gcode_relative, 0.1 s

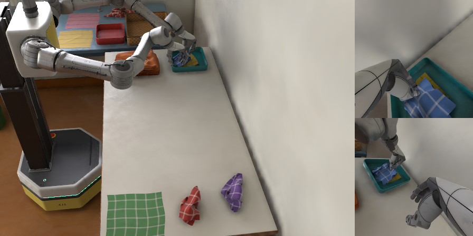R 751 -6 166, 0 -1 -100, 91 42 0, 43, tips 14 21 134, 25 80 135, 6 80 135, -11 81 132. L 858 222 71, -3 0 -100, -99 11 3, 0, tips 17 -41 135, 18 -55 136, 6 -51 135, -11 -51 132. Base. Camera 515 -1670 1288, 11 73 -68, 99 -13 2

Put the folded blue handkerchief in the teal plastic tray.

T1 G91 G1 X0.0 Y0.0 Z0.0 A0.0 B0.0 C0.0 S43.3
T2 G91 G1 X7.2 Y0.9 Z-7.5 A0.5 B0.7 C-0.1 S0.0
